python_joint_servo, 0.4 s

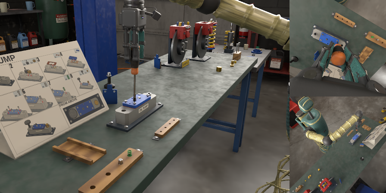R joints 110 3 92 77 108 97 -104, 708 245 253, 0 0 -100, 0 100 0, 31. Torso joints 468. Camera 326 1094 453, 35 -87 -36, -93 -38 0
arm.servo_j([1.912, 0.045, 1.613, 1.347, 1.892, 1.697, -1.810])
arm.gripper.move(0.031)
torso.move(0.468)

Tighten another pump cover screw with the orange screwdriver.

arm.servo_j([1.881, 0.043, 1.656, 1.347, 1.850, 1.734, -2.395])
arm.gripper.move(0.023)
